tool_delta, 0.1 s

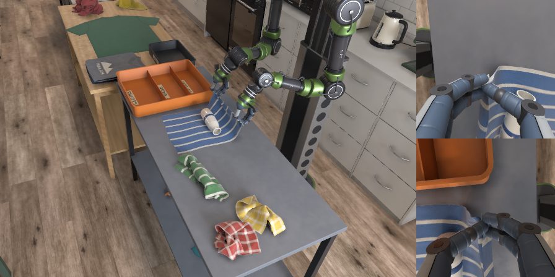R 105 979 1504, -9 98 18, 90 0 43, 0, tips 0 -5 141, 12 5 144, -12 6 144. L 217 979 1265, 0 100 0, -90 0 -44, 0, tips 0 4 141, 12 -5 144, -12 -7 144. Base. Camera 1083, 4 65 76, 100 -5 0

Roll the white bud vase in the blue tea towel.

R502481491500501500500t500516491i500488494m500487494 L500518491500500500500t500480488i500516492m500519491 B500500500
